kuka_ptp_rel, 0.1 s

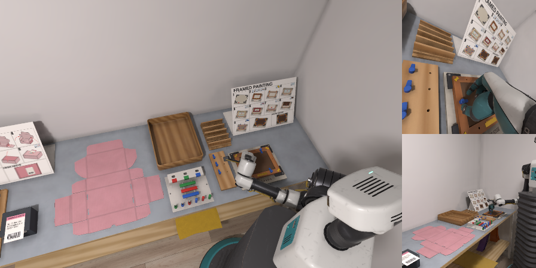R joints -14 15 104 -27 -87 87, 297 -420 64, 1 -7 -100, 13 -99 7, 12, tips 15 27 124, 15 67 126, 6 42 71, -10 40 64, -21 39 58. Torso joints 450. Base. Camera 256 311 1292, 22 -53 -82, -89 -46 6

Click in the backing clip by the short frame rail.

PTP_REL {A1 -0.03, A2 0.63, A3 1.43, A4 3.51, A5 -1.44, A6 -0.55}
GRIP(12.0)
